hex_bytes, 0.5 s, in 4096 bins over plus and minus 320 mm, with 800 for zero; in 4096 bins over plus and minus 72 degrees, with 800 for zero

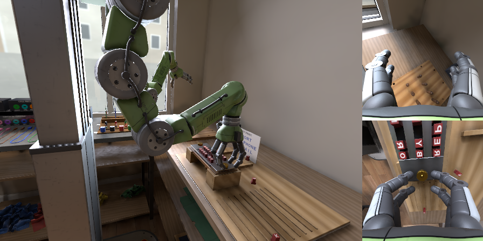R 189 316 562, 2 100 -5, 95 -1 30, 35, tips 19 -26 147, 18 25 147, -18 26 147, -18 -26 147. L 7 74 1281, 36 62 70, 93 -26 -25, 126, tips 18 74 147, 18 -74 147, -18 -74 147, -18 74 147. Base. Camera 425, 1 27 96, 100 -5 0

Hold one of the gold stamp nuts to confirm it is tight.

7D57FD61E8047F6800A3C8007FA80080080A8008008088008007F7800800800800800800800000800800800800800800800800800800800800800800800
